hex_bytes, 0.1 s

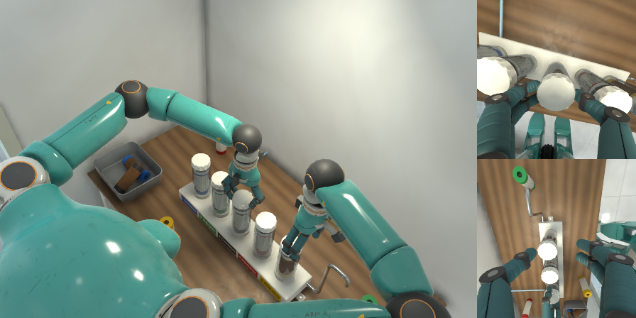R 185 826 504, 0 100 0, -74 0 -67, 61, tips 0 -40 146, 12 39 147, -12 38 147. L 46 922 701, 0 100 0, 80 0 -60, 47, tips 0 32 145, 12 -32 146, -12 -31 146. Base. Camera 1128, 3 73 68, 100 -4 0

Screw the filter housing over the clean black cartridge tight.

80080080080080080082C800800800800800800800800800800800800804804AB7BED800800800800800800800800800800800800
